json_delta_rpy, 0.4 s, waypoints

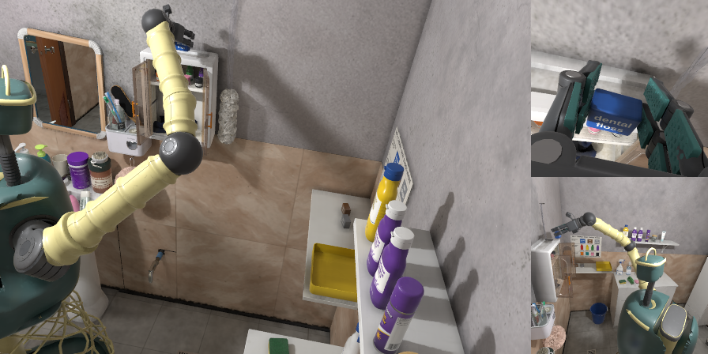R 698 170 1652, 69 59 -42, 65 -76 0, 49. Base. Camera 15 -1268 2110, 52 65 -55, 82 -57 11

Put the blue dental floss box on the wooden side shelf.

{"arm": {"position": {"x": 75.9, "y": -128.3, "z": -19.9}, "rotation": {"roll": -0.1, "pitch": -0.1, "yaw": -10.8}, "grip": 0.38}, "base": {"forward": -0.3, "left": 0.0, "turn_left": 0.0}}
